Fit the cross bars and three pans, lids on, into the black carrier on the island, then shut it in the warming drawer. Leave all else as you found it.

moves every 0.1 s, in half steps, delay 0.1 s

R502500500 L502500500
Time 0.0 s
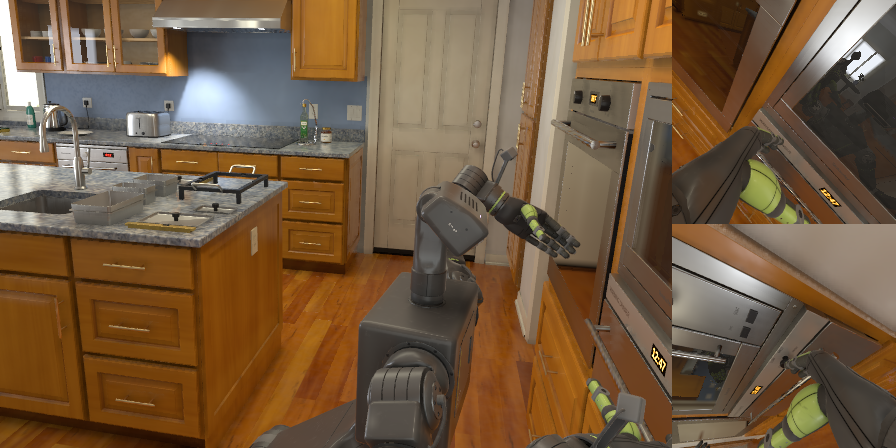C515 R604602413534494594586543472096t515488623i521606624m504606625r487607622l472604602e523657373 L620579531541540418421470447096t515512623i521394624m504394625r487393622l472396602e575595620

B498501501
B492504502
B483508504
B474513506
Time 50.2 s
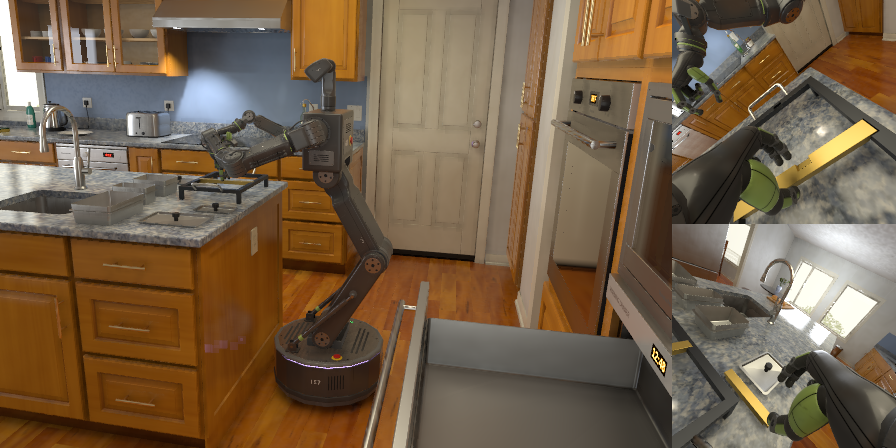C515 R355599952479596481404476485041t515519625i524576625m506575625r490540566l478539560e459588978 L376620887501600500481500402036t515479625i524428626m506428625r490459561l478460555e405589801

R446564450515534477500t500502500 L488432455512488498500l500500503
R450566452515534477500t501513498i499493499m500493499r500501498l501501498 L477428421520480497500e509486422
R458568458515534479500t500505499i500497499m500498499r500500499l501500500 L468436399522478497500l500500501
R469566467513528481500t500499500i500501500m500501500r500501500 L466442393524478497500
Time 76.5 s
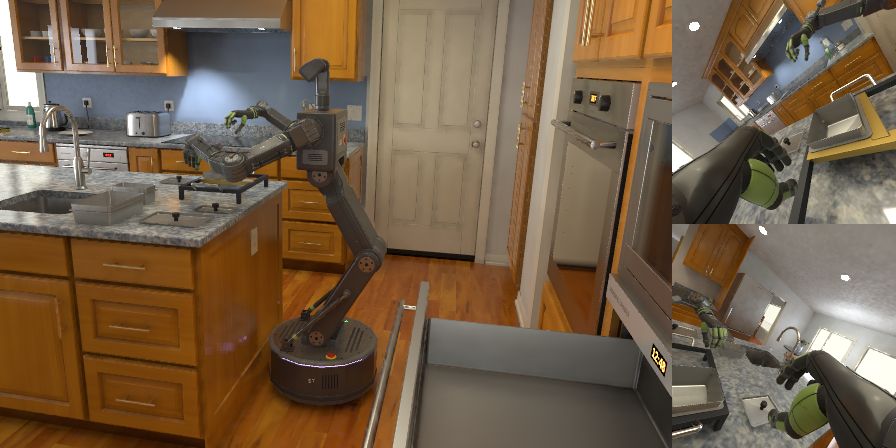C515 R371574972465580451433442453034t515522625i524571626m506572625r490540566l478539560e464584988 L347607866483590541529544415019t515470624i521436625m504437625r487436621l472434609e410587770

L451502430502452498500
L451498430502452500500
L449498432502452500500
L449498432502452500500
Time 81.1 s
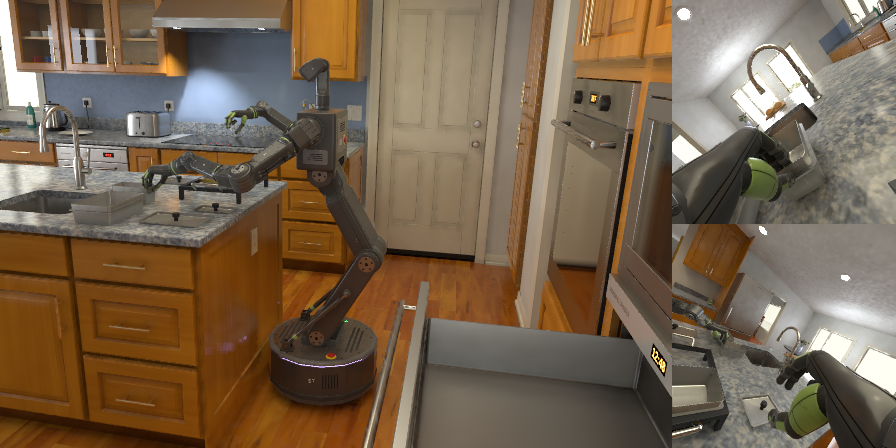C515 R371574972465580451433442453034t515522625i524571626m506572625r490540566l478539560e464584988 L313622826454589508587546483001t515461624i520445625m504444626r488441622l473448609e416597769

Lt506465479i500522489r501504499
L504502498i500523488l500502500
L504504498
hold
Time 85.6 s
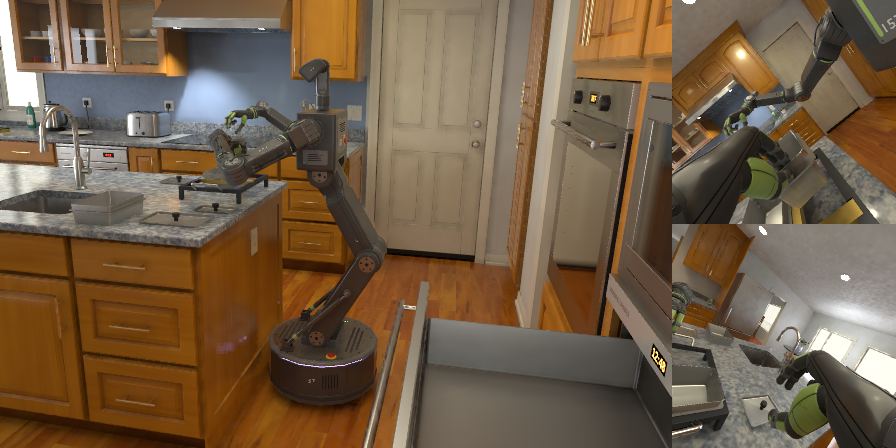C515 R371574972465580451433442453034t515522625i524571626m506572625r490540566l478539560e464585988 L397598885515584552475554420000t516456623i521444626m507446626r488446621l473450609e409591775

L502496496
Lm504515491
L502496496
hold
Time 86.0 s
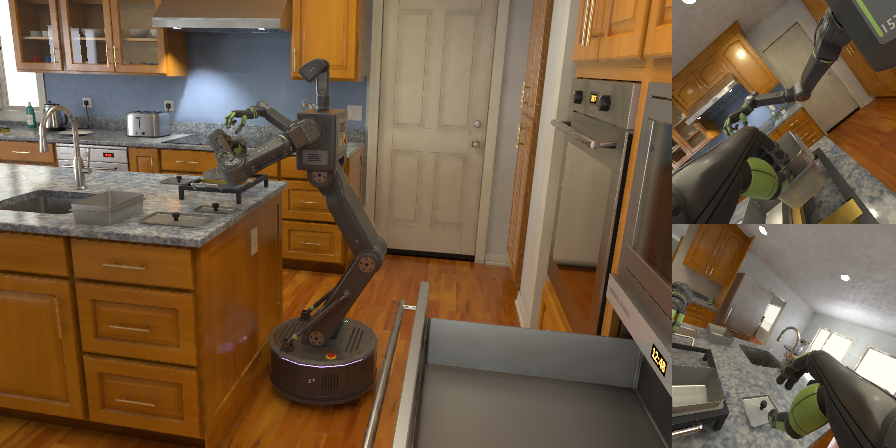C515 R371574972465580451433442453034t515522625i524571626m506572625r490540566l478539560e464585988 L397598884515584552475554420000t516456623i520444626m501447625r488446620l473450609e409591775

hold
L500512496504506502500
L500528496506510504500
L500538496506510506500
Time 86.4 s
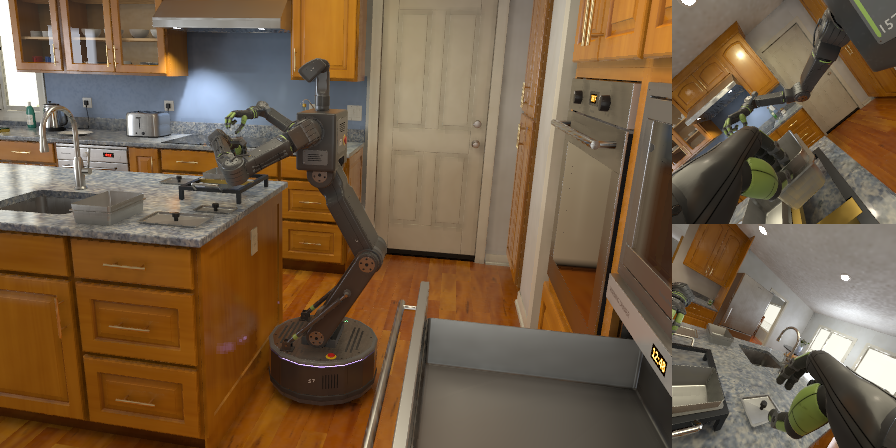C515 R371574972465580451433442453034t515522625i524571626m506572625r490540566l478539560e464585988 L397599884515584552473554420000t516456623i520444626m502447626r488446620l473450609e409592775

L498542496506510506500t500470483
L500542498
L502540498
L502538498
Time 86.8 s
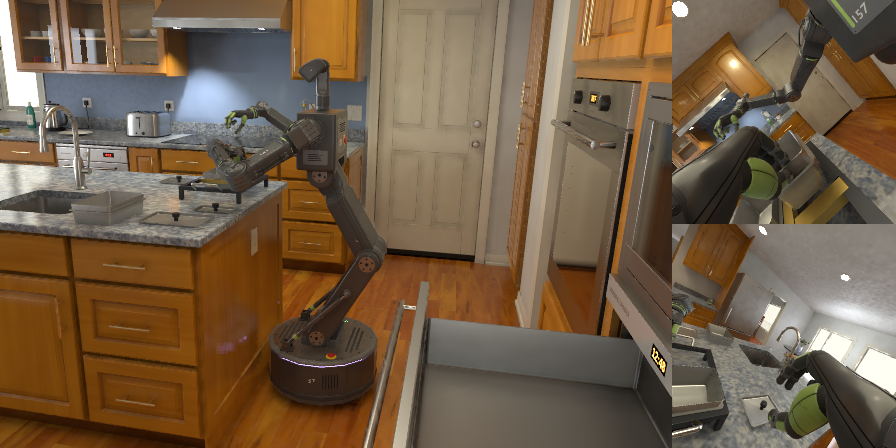C515 R371574972465580451433442453034t515522625i524571626m506572625r490540566l478539560e464585988 L396608884516583554466555424000t516456623i520444626m502447626r488446621l473450609e412598776

L502536498498502502500
L502530498490500504500
L502522500482500505500e484478505
L500512500482500505500e482476507
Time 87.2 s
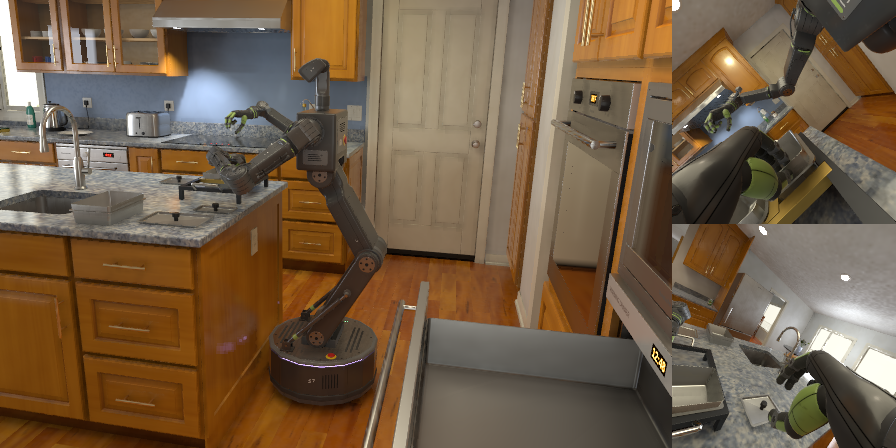C515 R371574972465580451433442453034t515522625i524571626m506572625r490540566l478539560e464585988 L397617884515585550465552422000t516456623i520444626m502447626r488446621l473450609e413600777

L500506498486500505500
hold
Lt499470483i499528484m503516490r500501500
hold
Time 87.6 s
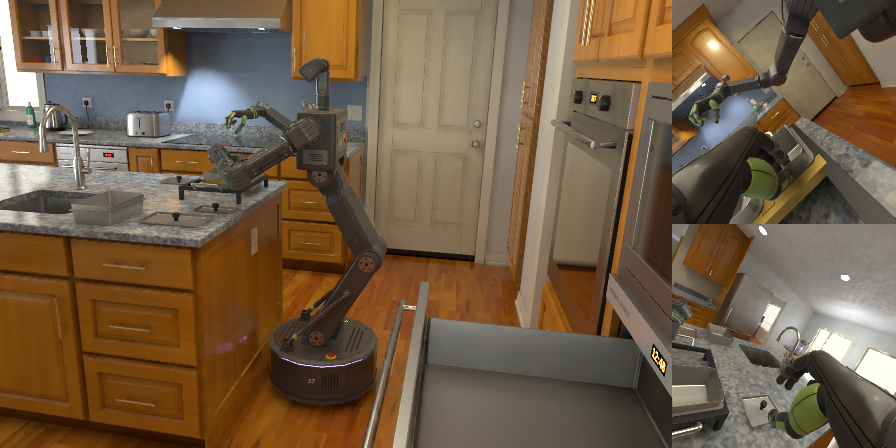C515 R371574972465580451433442453034t515522625i524571626m506572625r490540566l478539560e464584988 L396619884512590541463542417000t516456623i520444625m502447626r488446620l473450609e410597778

L502498498
Lm501514492
hold
L502500498500500500500t498476488i499522489m500510494
Lt499492497i500508497m500504498
Lt500501500i500499500m500499500r500499500l500499500
Lt500503500i499497500m500497500r500496500l500496500
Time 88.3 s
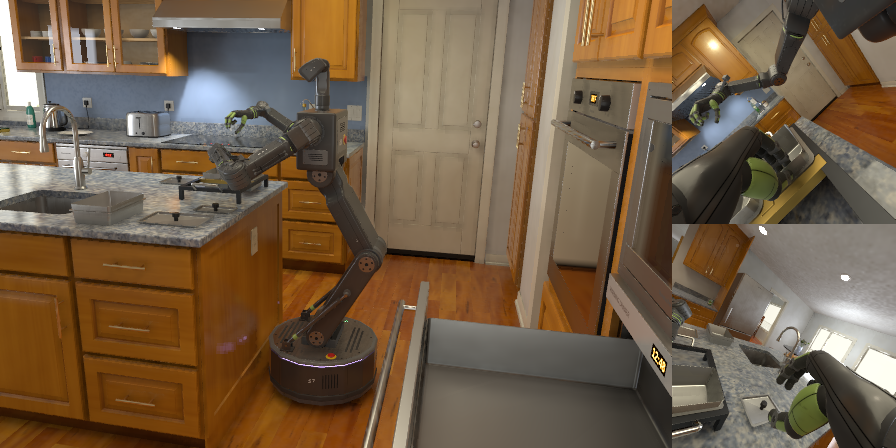C515 R371574972465580451433442453034t515522625i524571626m506572625r490540566l478539560e464584988 L396619884512590541463542417000t516457623i521444625m504447626r488447621l473450609e410597778

Lt500505500i499495500m501495500r500495500l499495500
Lt499511501i500492500m500489500r500492501l500486500
L502498498t499514502i501492500m500491500r500493501
Lt499516502i501497500m499495500
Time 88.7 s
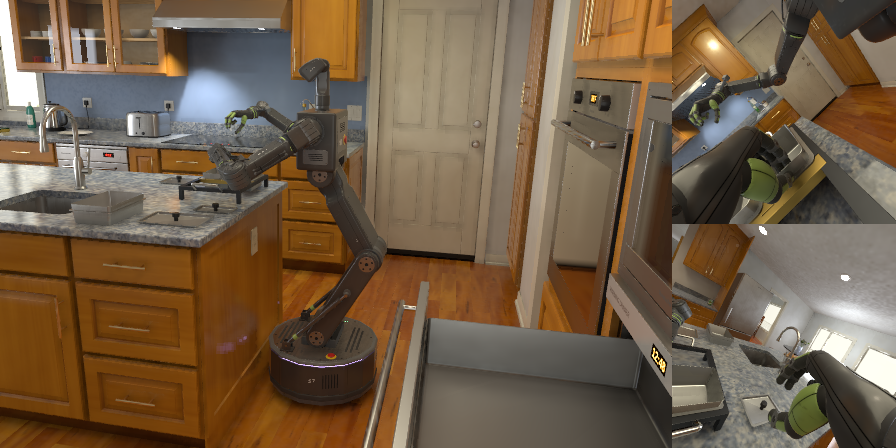C515 R371574972465580451433442453034t515522625i524571626m506572625r490540566l478539560e464584988 L397619884512590541463542417005t516460622i520439625m505441626r488441621l472444609e410597778

Lt499515502i501501500l500496500
Li500502500
hold
Lt499509502
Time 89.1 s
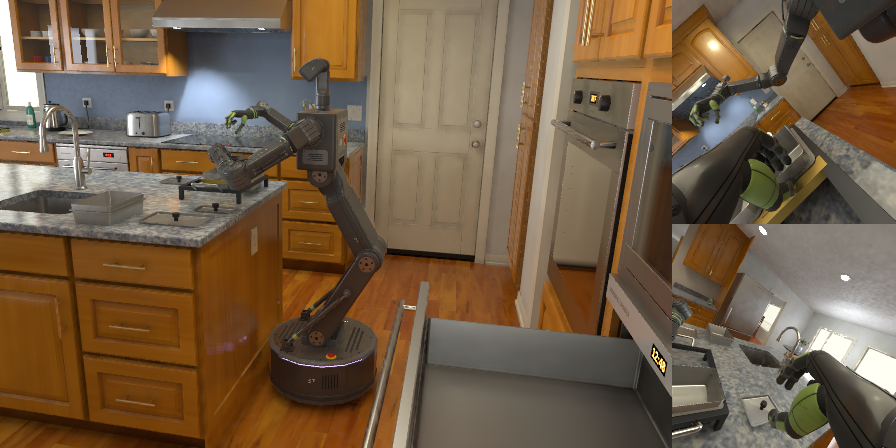C515 R371574972465580451433442453034t515522625i524571626m506572625r490540566l478539560e464584988 L397619884512590541463543417019t515469623i521436625m504436626r488436622l473434609e410597778

Lr500499500
hold
L502500496
L502488496t499509502
L500472496
L496452492498496500500t500502501
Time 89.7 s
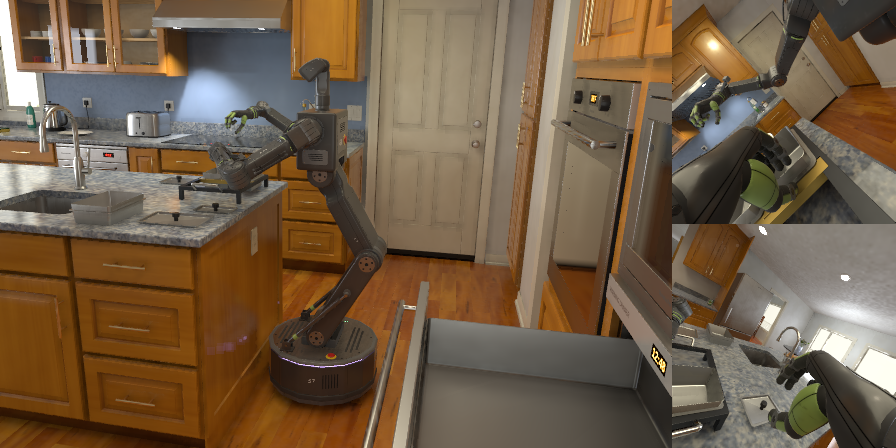C515 R371574972465580451433442453034t515522625i524571626m506572625r490540566l478539560e464585988 L397617884512590541463542417025t514476625i521436625m504436626r488436622l473434609e410596778

L493444482496490498500t501494500
L470450451494476494500t501492499
L445464418490464490500
L432478401490458490500e529460431
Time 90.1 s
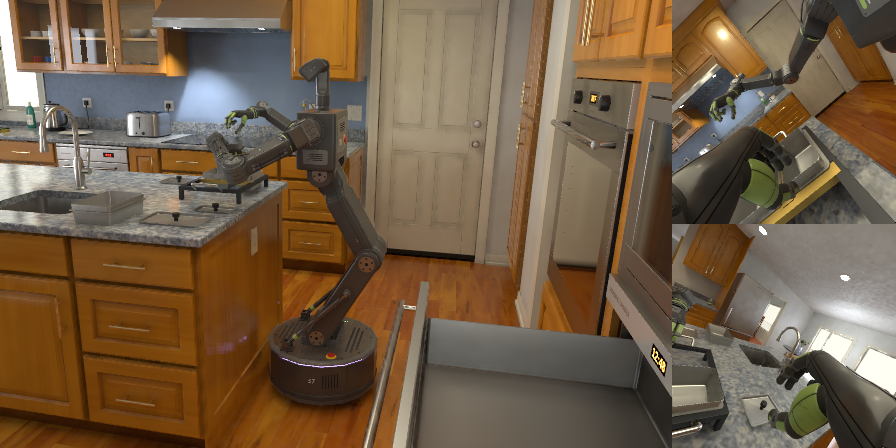C515 R371574972465580451433442453034t515522625i524571626m506572625r490540566l478539560e464584988 L391607877510592539476540412021t515472625i521436625m504436626r488435622l473434609e409591774

L430486399490458492500e535462433
L430492399490458494500e536466441
L430494401492456494500
L430496401494456494500
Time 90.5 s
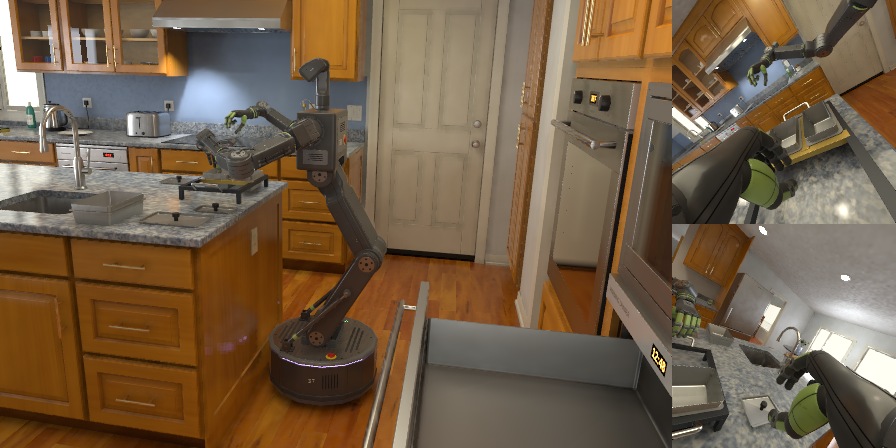C515 R371574972465580451433442453034t515522625i524571626m506572625r490540566l478539560e464584988 L375605855504594534508534406020t515470625i521436625m504436626r488435622l473434609e417582759

L432496399494458496500
L432498399494458498500
L432500399496458500500
L432502399498458502500
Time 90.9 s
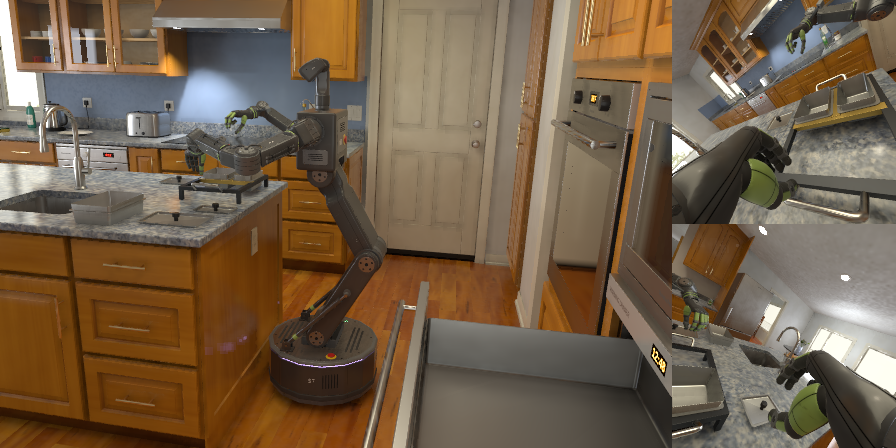C515 R371574972465580451433442453034t515522625i524571626m506572625r490540566l478539560e464584988 L359605833496595530539529413020t515470625i521436625m504436626r488435622l473434609e424577750

L430502399498458502500
L432502401498458504500e517482485
L434502401500458506500
L434502399500458508500
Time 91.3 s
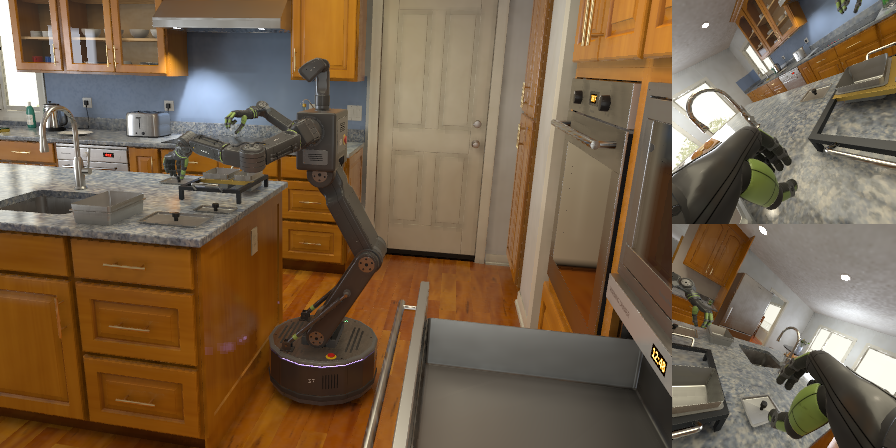C515 R371574972465580451433442453034t515522625i524571626m506572625r490540566l478539560e464584988 L343606811485595526564529429019t515470625i521436625m504436626r488435622l473434609e430574745

L434504399500458508500
L432502399502458510500
L434504399502458512500
L434506401501458514500
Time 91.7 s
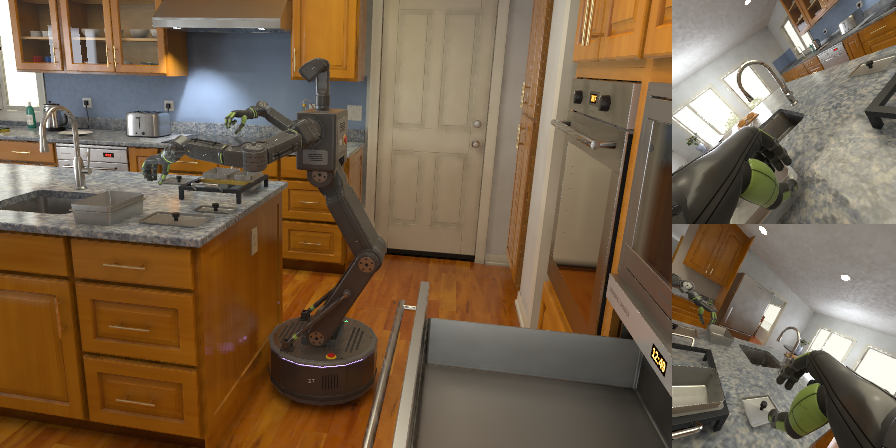C515 R371574971465580451433442453034t515522625i524571626m506572625r490540566l478539560e464584988 L327607788472594520581534452019t515470625i521436625m504436626r488435622l473434609e432573744

L436508403501460514500
L440510405503462516500e479510513
L447514416503466516500e483508513
L468518451500478510500e485512513
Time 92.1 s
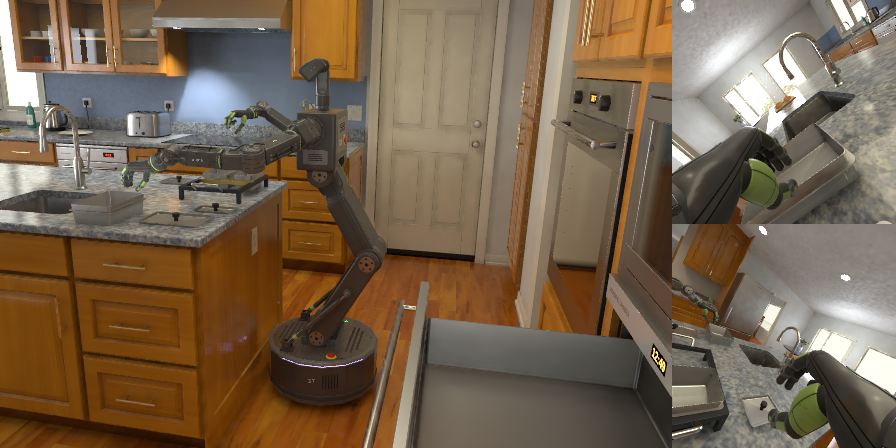C515 R370574971465580451433442453034t515522625i524571626m506572625r490540566l478539560e464585988 L313609767458590512587544478019t515470625i521436625m504436626r488435622l473434609e429575746

L491518486e494508508
L500510502500498502500e496504504
Le496506504
hold
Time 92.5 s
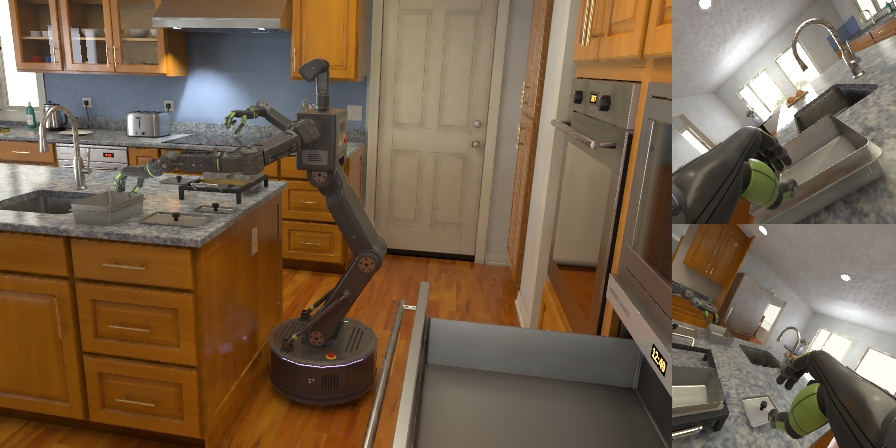C515 R370574971465580451433442453034t515522625i524571626m506572625r490540566l478539560e464585988 L309612763454588509587547484019t515470625i521436625m504436626r488435622l473434609e428576747

hold
hold
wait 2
L504496502
L504496504
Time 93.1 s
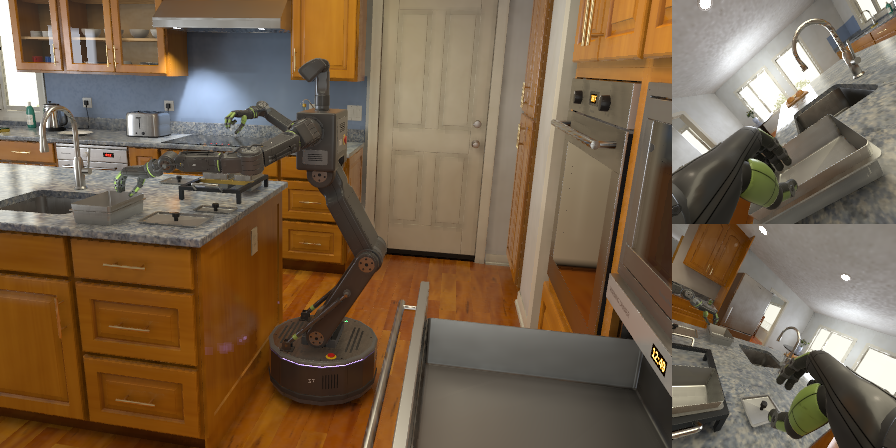C515 R371574971465580451433442453034t515522625i524571626m506572625r490540566l478539560e464585988 L309612763454588509587547484019t515470625i521436625m504436626r488435622l473434609e428577747

hold
hold
hold
L504512506498500498500
L506526510496502498500
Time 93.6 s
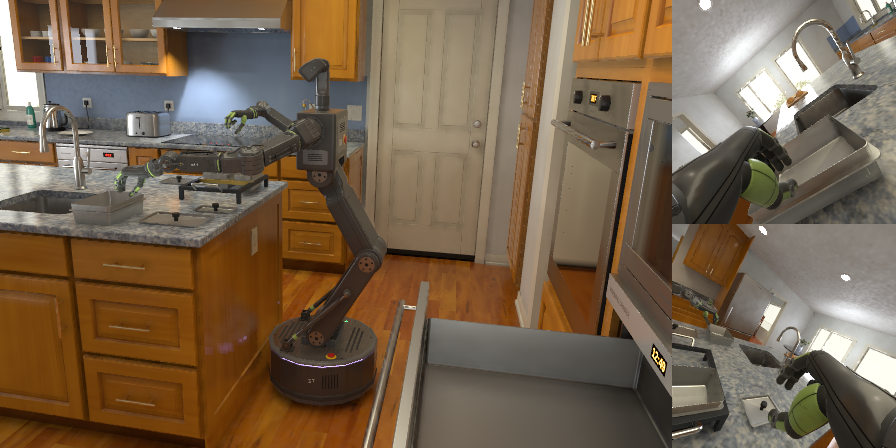C515 R371574971465580451433442453034t515522625i524571626m506572625r490540566l478539560e464585988 L310612763454588509587547484019t515470625i521436625m504436626r488435622l473434609e428577747

L504530508
L504526502498500500500
L504524502
L502520502
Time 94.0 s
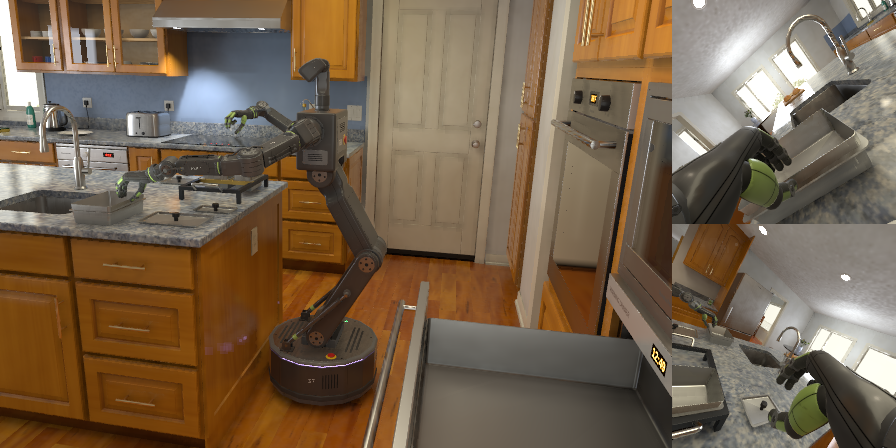C515 R370574971465580451433442453034t515522625i524571626m506572625r490540566l478539560e464585988 L310619765455589508587546482019t515470625i521436625m504436626r488435622l473434609e428579748

L502516500
L502510500
hold
hold
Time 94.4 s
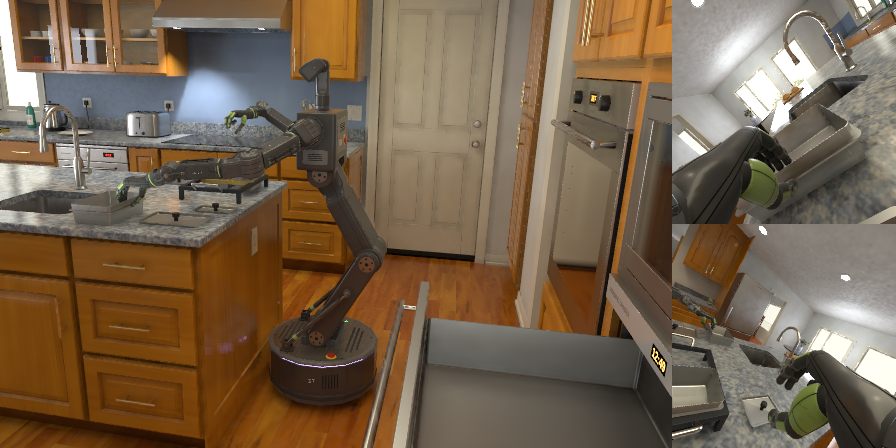C515 R371574971465580451433442453034t515522625i524571626m506572625r490540566l478539560e464585988 L310623765455589508587545482019t515470625i521436625m504436626r488435622l473434609e427580749

hold
Lt500495500i500505500m500506500r500505500l500505500
hold
Lt500495500i500506500m500506500r500505500l500505500
Lt500499500i500506500m500506500r500505500l500505500
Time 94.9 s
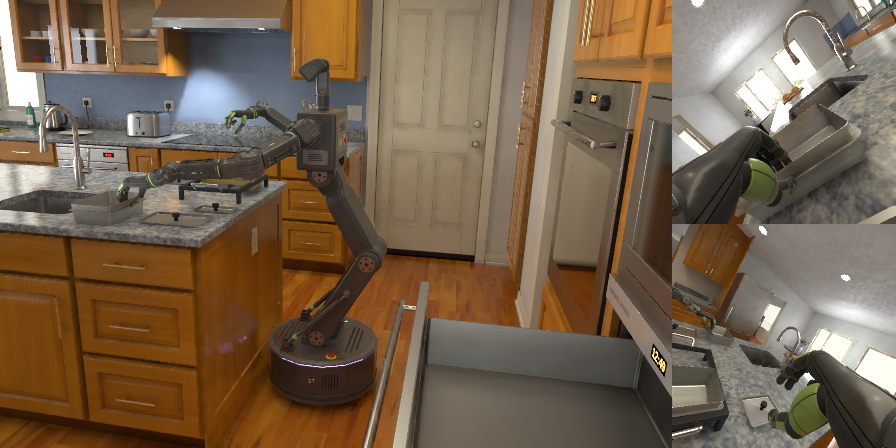C515 R371574971465580451433442453034t515522625i524571626m506572625r490540566l478539560e464585988 L310623765455589508587545482011t515467625i521440626m504441626r488440622l472438609e427580749

Li500506500m500506500r500505500l500505500
Lm500501499r500500499l500505500
Lt501483494i499508496m501505497r500503499l500505500
L504500500t504468486i499515492m501508495r500505498l500504500
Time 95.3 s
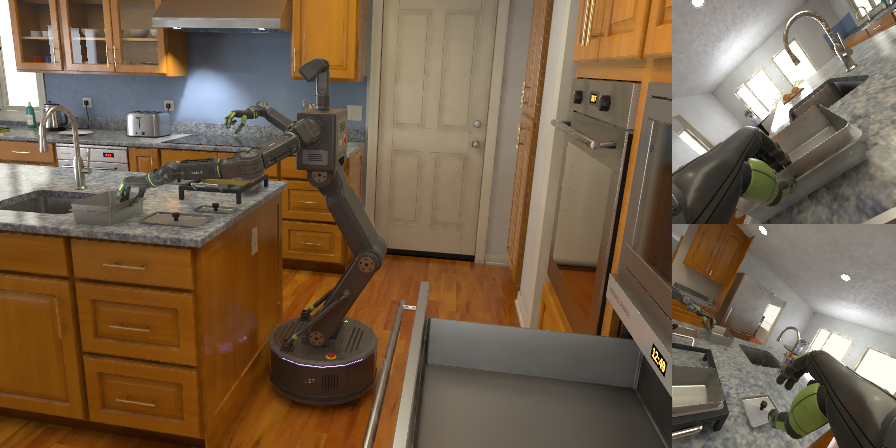C515 R370574972465580451433442453034t515522625i524571626m506572625r490540566l478539560e464584988 L310622765455589508587546482008t515467625i521444626m504444626r488442622l472444609e427580749

Lt506459477i499521488m501512493r500505498
Li499521489r501506498l501503499
Ll501504499
Lm501511494r501505498
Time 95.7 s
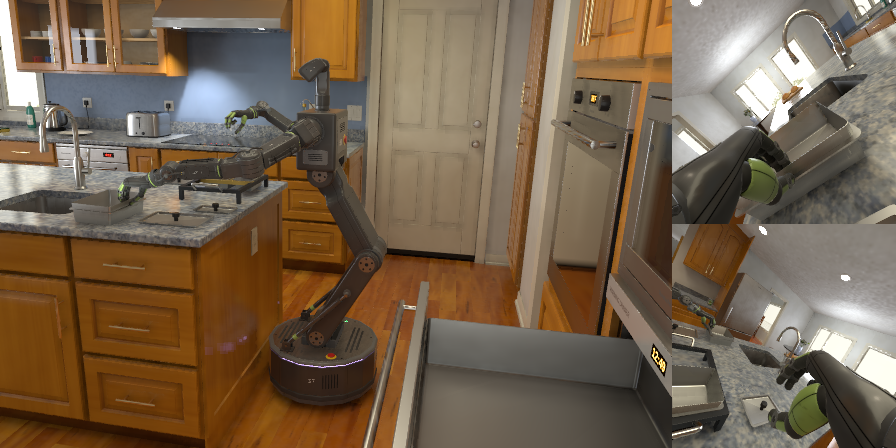C515 R371574972465580451433442453034t515522625i524571626m506572625r490540566l478539560e464585988 L310623765456589507588545482002t515462623i520446625m504445625r488443621l472446610e427580749

L502500502
Lm500511495r500505498
hold
L502502500
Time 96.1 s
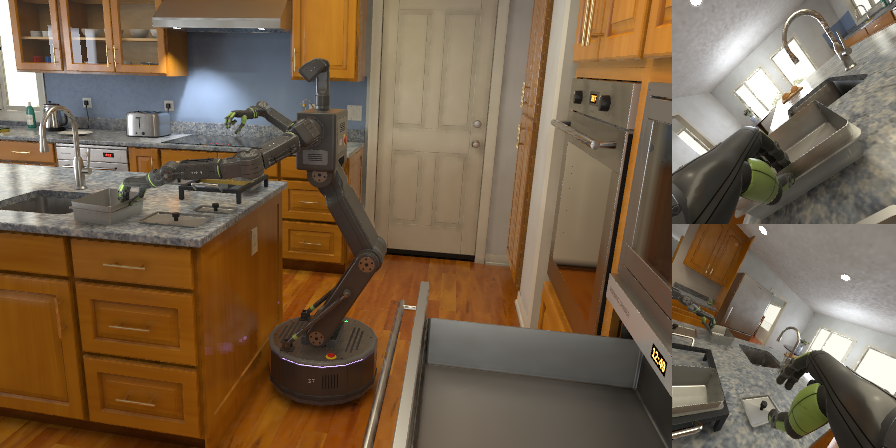C515 R371574972465580451433442453034t515522625i524571626m506572625r490540566l478539560e464584988 L310623765456589507587545482001t515462623i520446624m504445625r488444621l472447610e427580749

hold
hold
L502494500
L504478500
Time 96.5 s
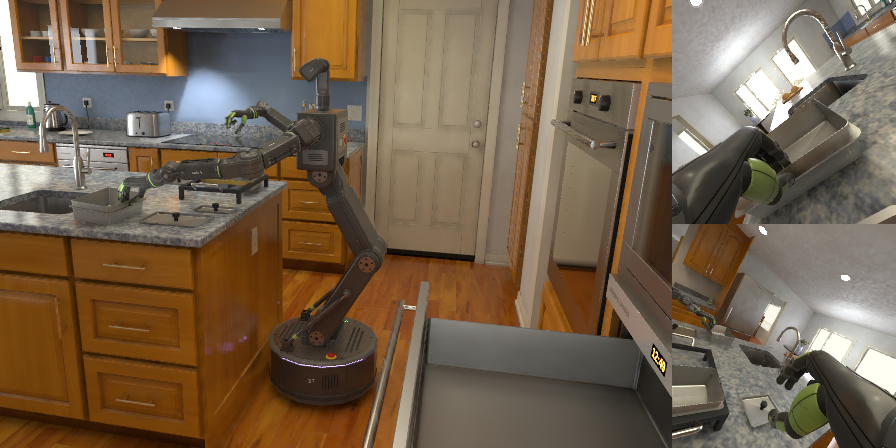C515 R371574972465580451433442453034t515522625i524571626m506572625r490540566l478539560e464585988 L310623765456589507587545482001t515462623i520446624m503446625r487444621l472447610e427581749

L504460500502502502500
L504442502504508504500t505467481i499523489m501512494l500502499
L509436512506516504500
L517434527508526506500
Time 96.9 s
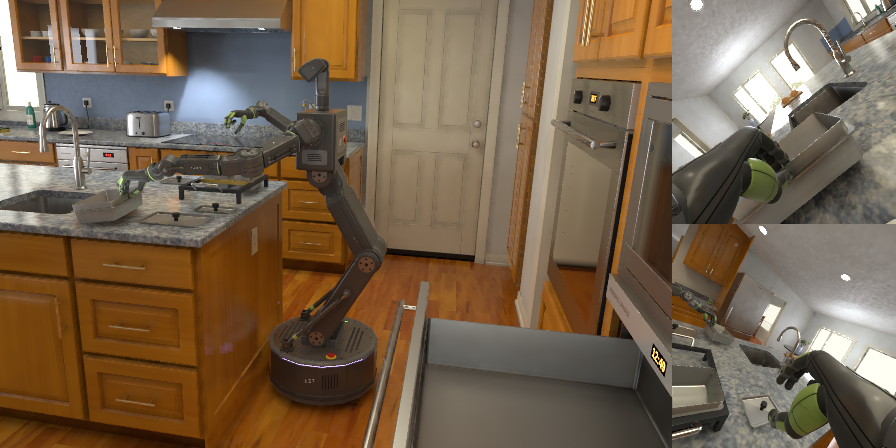C515 R370574971465580451433442453034t515522625i524571626m506572625r490540566l478539560e464585988 L310615765455589510586546479000t516456621i521444625m503446625r488445621l473449609e428579748

R504498502 L524438539510534508500i498527487
L530446549510536508500
L532456553510536508500
L534462555510536508500e498508504
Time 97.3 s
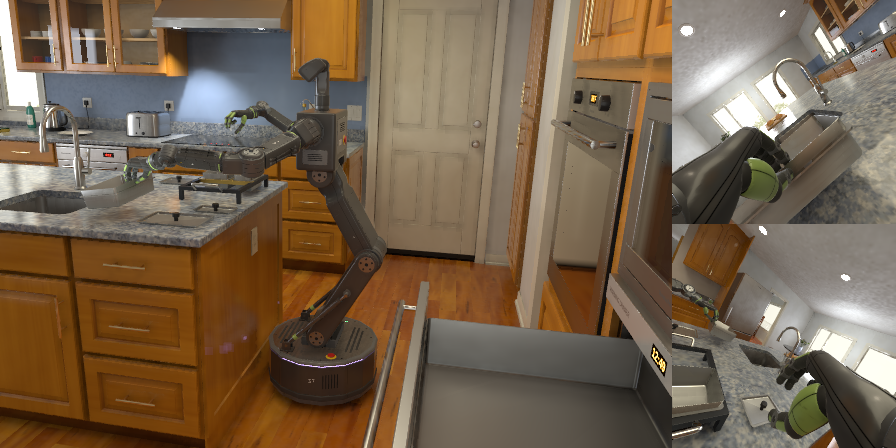C515 R370574971465580451433442453034t515522625i524571626m506572625r490540566l478539560e464584988 L315604774457586527577550462000t517456622i522443626m502447625r488446621l473450608e429578747

L538468558510536508500e498508504
L540468560508536508500t502468482i497527486e496510506
L542472560508536506500e492508508
L544474560508536506500
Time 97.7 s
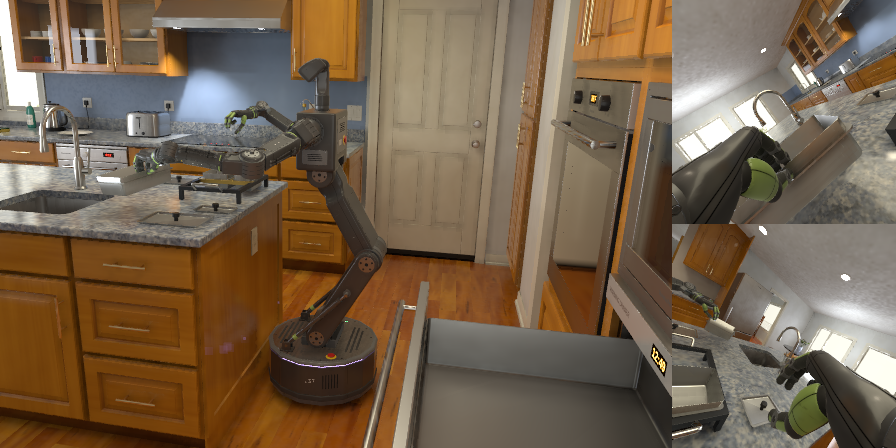C515 R370574971465580451433442453034t515522625i524571626m506572625r490540566l478539560e464584988 L323598787463582543562556446000t517456622i522444626m502447625r488446621l473450608e429580747

L543476562508536506500t502468481i497528485m503512493l500499501
L545478562506536506500
L547480562506536506500
L547480564506536506500l500501500
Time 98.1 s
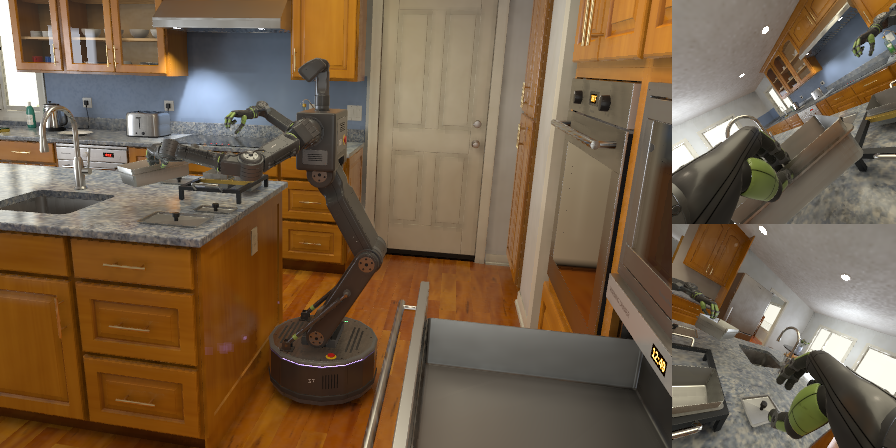C515 R370574972465580451433442453034t515522625i524571626m506572625r490540566l478539560e464584988 L333594801473579555544561434000t517456622i522444626m504446625r488446621l473449609e427581749

L549484562506538504500
L551484564506538504500e481506517
L553484564504536506500
L553486564504536506500
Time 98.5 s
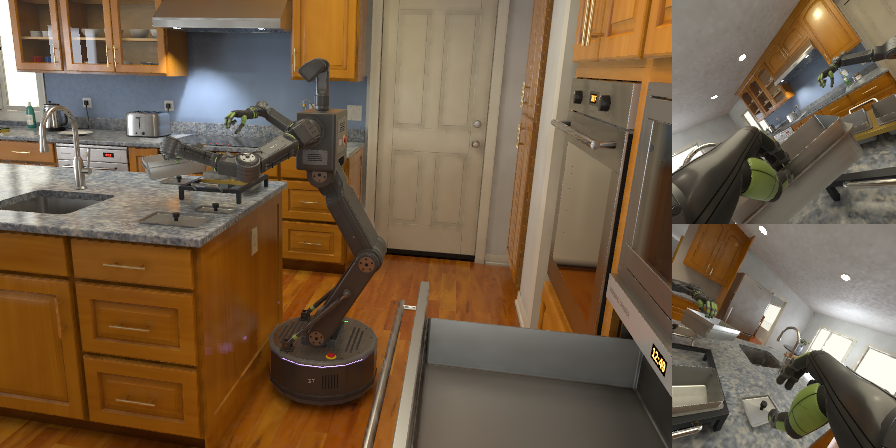C515 R370574972465580451433442453034t515522625i524571626m506572625r490540566l478539560e464585988 L344591816488577562522564426000t517456622i522444626m505446625r488446621l472449609e424583752

L555488564502536504500
L557492566502536504500
L559496567502536506500t501469481l501500500
L561500567502536506500e477510527
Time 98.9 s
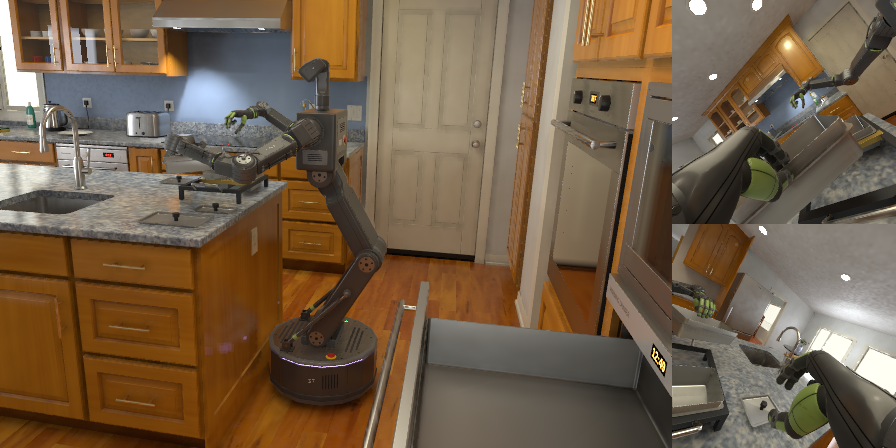C515 R370574972465580451433442453034t515522625i524571626m506572625r490540566l478539560e464585988 L356589830503577564500564423000t517456622i522444626m505446625r488446621l472449609e420586756

L558510560500534506500
L550522550500532504500
L535530533500524502500
L515526515
